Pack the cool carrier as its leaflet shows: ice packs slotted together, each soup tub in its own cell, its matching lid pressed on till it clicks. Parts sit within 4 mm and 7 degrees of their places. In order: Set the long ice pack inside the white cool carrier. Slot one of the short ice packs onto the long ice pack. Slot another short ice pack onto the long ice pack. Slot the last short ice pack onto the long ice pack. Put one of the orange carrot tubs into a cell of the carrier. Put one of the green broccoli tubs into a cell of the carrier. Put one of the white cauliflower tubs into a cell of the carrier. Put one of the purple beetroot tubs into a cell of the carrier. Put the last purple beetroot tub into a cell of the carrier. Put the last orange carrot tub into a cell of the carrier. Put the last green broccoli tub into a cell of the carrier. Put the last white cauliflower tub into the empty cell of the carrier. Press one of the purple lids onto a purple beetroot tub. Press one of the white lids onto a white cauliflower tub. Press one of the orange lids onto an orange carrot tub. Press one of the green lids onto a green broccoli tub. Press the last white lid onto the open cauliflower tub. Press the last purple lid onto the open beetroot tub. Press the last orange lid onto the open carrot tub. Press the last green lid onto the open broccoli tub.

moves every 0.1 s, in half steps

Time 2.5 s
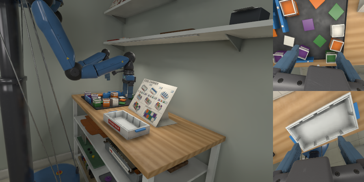C512 R495558481500600500534500406094e422521451 L443550596509599506534502406094e374525553

B526470493
B521476494
B516481495
B511487496
B506493498
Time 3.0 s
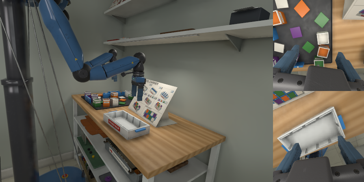C512 R508559471500600500532500405094e436521442 L458550587509599506533503406094e390525545

hold
hold
hold
hold
hold
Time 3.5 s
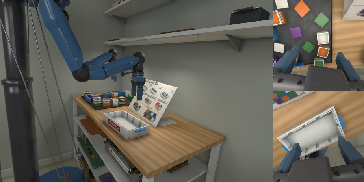C512 R507558471500600500532500405094e436521441 L457550588509599506533502405094e391525544

hold
R500504500 L501504498
R499514502e500516500 L497514501e500516500
R497528501e500532500 L497528501e500532500
R498540499e500540500 L499542502e500540500
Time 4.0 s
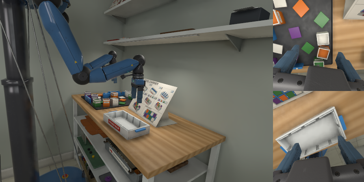C512 R507563471500600500532500405094e436525441 L457555587509599506533502405094e391528544

R501550498e498540499 L502550501e497540498
R503548499e498540499 L501548498e497540498
R500540500e500540500 L501540498e500540500
R500540500e500540500 L500538500e500540500
R497540501e500540500 L497538501e500540500
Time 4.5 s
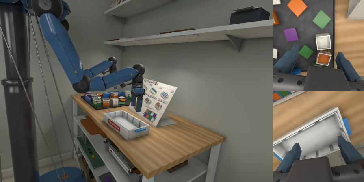C512 R507576471500600500532500405094e436536441 L458568587509599506533502405094e390539544

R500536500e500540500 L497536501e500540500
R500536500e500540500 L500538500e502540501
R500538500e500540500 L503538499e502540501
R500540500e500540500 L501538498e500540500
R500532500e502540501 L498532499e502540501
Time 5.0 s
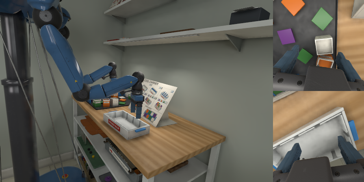C512 R507586471500600500532500405094e436547441 L458578587509599506533502405094e391550544

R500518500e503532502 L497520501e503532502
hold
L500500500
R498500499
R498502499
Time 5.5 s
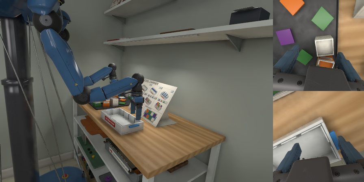C512 R507588471500600500532500405094e436551441 L457580587509599506533502405094e391554544

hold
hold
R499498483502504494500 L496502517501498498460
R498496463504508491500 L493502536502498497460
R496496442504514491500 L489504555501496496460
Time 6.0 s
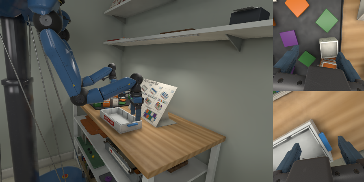C512 R507587465504600502528500404094e434553439 L457580593510599506534502406090e391554545

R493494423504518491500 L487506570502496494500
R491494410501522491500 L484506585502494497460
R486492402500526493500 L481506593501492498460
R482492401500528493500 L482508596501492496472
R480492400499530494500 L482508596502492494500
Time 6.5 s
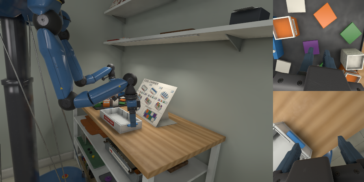C512 R503585440513599501505501400094e423556431 L452583617514599507540501408026e393551556

R477492401499530494500 L481508598502492494500
R474492401499530494500 L481506598504492493500
R472492402497530493500 L482506596504492493500
R470492401497530491500 L482508596503492495500
R466490403497528491500 L482508596503494495500
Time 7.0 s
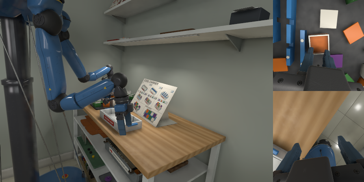C512 R496583412520598496477501403094e413558427 L447585644519598510546500411026e395545570

R463490403495528489500 L483506594503494495500
R461492404494528491500 L484506585503494495500
R458492407496528492500 L486504575503494495500
R459492417496524492500 L488502557502496497500
R461492428494520494500 L493502539501498498500
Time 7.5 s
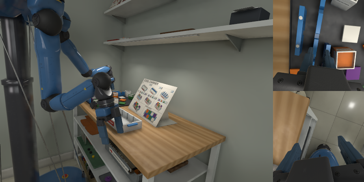C512 R484580388526596487454501411094e405558427 L443586664522597512550499414026e395535584

R472494445495514497500 L497502519
R479498462497510498500
R489498481
hold
hold
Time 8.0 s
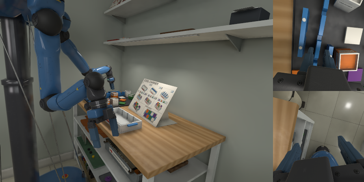C512 R480580381526595484449500414094e403558428 L443587666522597513551500414026e396533586

hold
L502514501
L502530501503498499500
L503544499
L501550498
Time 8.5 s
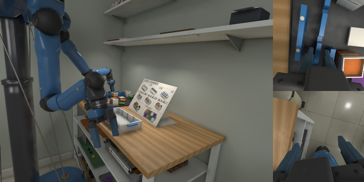C512 R480580381526595484449500414094e403558428 L444594666522596514551500414026e396534586

L502544501
L500532500
L500516500
hold
hold
hold
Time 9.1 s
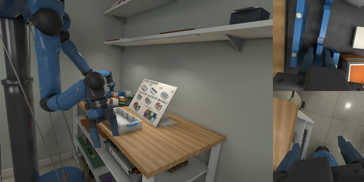C512 R480580381526595484449500414094e403558428 L444600666522596514551501414026e396533586

hold
L498500499500500500474
hold
hold
hold
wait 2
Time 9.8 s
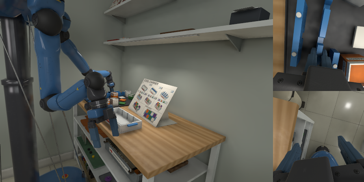C512 R480580382526595484449500414094e403558428 L444600666523596514551500414013e396533586

L500490500
L500472500
L500450500
L500428500
L500412493500504500500
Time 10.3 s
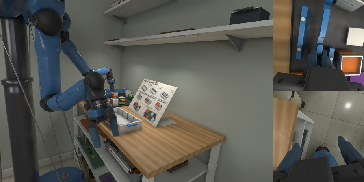C512 R480580382526595484449500414094e403558428 L444588666522596514551501414013e396534586

L501404481500510500500
L501422455500514500500
L501452423498518499500
L500480399498520499500
L501494390500520500500
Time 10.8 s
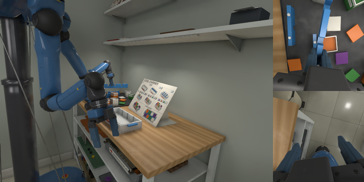C512 R480580382526595484449500414094e403558428 L444573650524596511539501408013e393541577

L501500390500522500500
L501502390498524499500
L503502391498524499500
L506502391501524498500
L510502391502524497500
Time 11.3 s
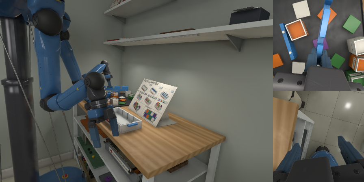C512 R480580382526595484449500414094e403558428 L444574618527596506516502401013e388552557

L516502390502524497500
L517502391502524497500
L520502391502526497500
L523502393501526496500
L528502394501526496500
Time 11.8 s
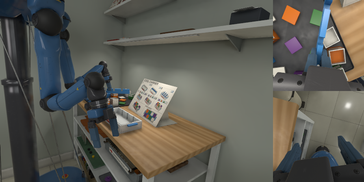C512 R480580381526595484449500414094e403558428 L449574588531595502493504400013e380557541

L529502395499526497500
L529502395498526499500
L532502394497526501500
L535500394497526501500
L536500396497526501500
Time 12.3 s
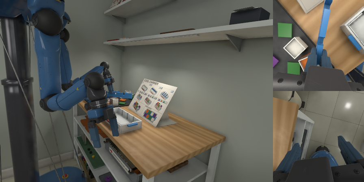C512 R480580381526595484449500414094e403558428 L457575562530595495472504404013e377558534

L536502396497526501500
L537502397497526501500
L540502397499524502500
L540500397498524503500
L540500397498524503500
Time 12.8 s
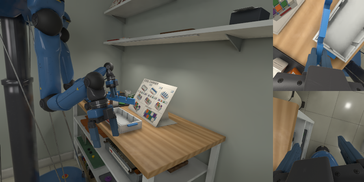C512 R480580382526595484449500414094e403558428 L468575531525596487448502414013e382557532

L542500398498524503500
L542502398498524503500
L541500400499524502500
L541500400499524502500
L542502398497522501500
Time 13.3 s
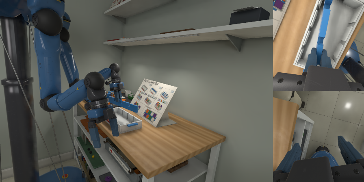C512 R480580382526595484449500414094e403558428 L479576504518597483431500428013e395554526

L542504398498520499500
L537514409498520499500
L530530426498518499500
L519538450498512499500
L509536475498508499500
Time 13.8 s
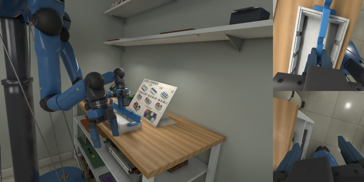C512 R480580381526595484449500414094e403558428 L486583484516597480421500439013e404550519

L503526492498506499500
L500512500
hold
hold
hold
L501508506
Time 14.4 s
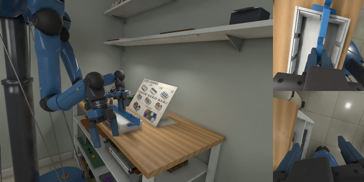C512 R480580381526595484449500414094e403558428 L487586484516596479420500441013e404551519

L499518512498502499500
L499524509
L501524503501502498500
L499528502
L499532502503502502500
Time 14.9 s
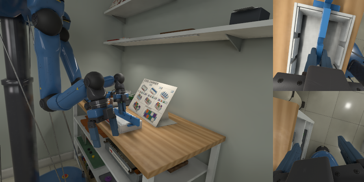C512 R480579382527595484449500414094e403558428 L487591485517596477419501442012e402552520

L500532500
L499534502
L497534501
L499542502
L499544502
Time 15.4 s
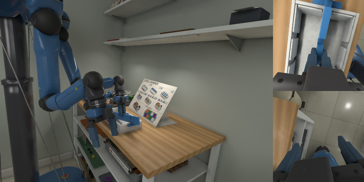C512 R479579381527595484449500414094e403558428 L487594485518596477418501442013e402551520

L499542502
hold
hold
L499518502
L499498502
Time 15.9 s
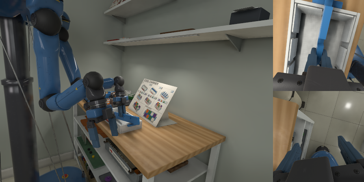C512 R480579381527595484449500414094e403558428 L487595485517596477418501442013e401552520

L498472503506500506500
L496446507512500508500
L481446521513500509500
L466462540517500511500
L461482551517500511500
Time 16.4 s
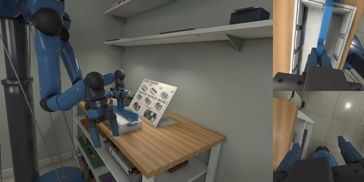C512 R480579381526595484449500414094e403558428 L483585490510599487418501442013e404551519

L462496554512500511500
L469504547
L479502532
L487500516
hold
